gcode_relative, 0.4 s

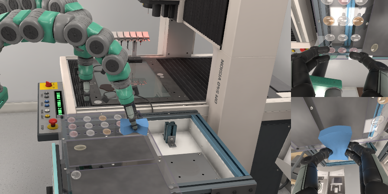R 795 -314 122, 31 3 -95, -12 99 -1, 26, tips 0 -25 146, 12 19 147, -12 17 147. L 601 -133 118, 0 -1 -100, 20 -98 1, 44, tips 0 31 130, 12 -30 131, -12 -30 131. Camera 787 -1480 754, 3 91 -41, 100 -1 7

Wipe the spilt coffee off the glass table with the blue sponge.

T1 G91 G1 X4.7 Y94.3 Z-2.6 A0.1 B0.0 C1.3 S13.1
T1 M100 (thumb) 0.0 1.5 -0.6
T1 M100 (index) 0.0 -0.2 0.2
T1 M100 (middle) 0.0 -1.2 -0.3
T2 G91 G1 X8.6 Y96.2 Z12.5 A0.0 B0.0 C0.0 S44.0
